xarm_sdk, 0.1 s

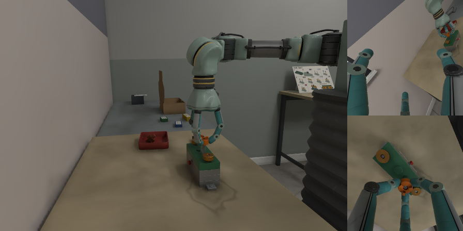R 524 -138 116, 0 0 -100, -32 95 0, 24, tips 0 -20 145, 18 10 145, -17 10 146. L 418 309 325, 79 -61 -11, -61 -76 -21, 142, tips 0 82 147, 71 -41 147, -71 -41 147. Base. Camera 725 465 337, -18 -96 -23, -98 19 -2
right.set_servo_cartesian([523.7, -137.7, 116.4, -179.9, 0.0, -161.3])
right.set_gripper_position(143)
right.move_thumb(0.0, -19.9, 145.1)
right.move_index(17.7, 10.2, 145.4)
right.move_middle(-16.7, 10.2, 145.5)
left.set_servo_cartesian([417.7, 309.2, 324.7, -117.0, -76.2, -101.3])
left.set_gripper_position(850)
left.move_thumb(0.0, 82.0, 146.6)
left.move_index(71.1, -41.0, 146.5)
left.move_middle(-71.1, -41.0, 146.5)
base.move(0.0, 0.0, 0.0)

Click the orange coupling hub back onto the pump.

right.set_servo_cartesian([523.8, -137.8, 121.2, -179.9, 0.1, -161.3])
right.set_gripper_position(56)
right.move_thumb(0.0, 6.0, 130.3)
right.move_index(-16.2, -8.0, 120.3)
right.move_middle(16.1, -9.2, 119.9)
left.set_servo_cartesian([417.3, 309.0, 324.8, -117.0, -76.2, -101.4])
base.move(0.2, 0.1, 0.0)
